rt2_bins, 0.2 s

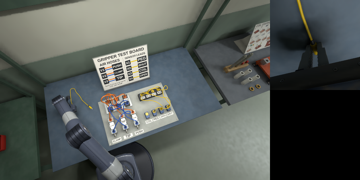R 572 248 14, -22 0 -97, 0 -100 0, 12. Base. Camera 209 -102 1086, 35 -16 -92, -34 -94 3

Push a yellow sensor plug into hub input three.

0 126 127 140 128 128 127 254 128 128 128
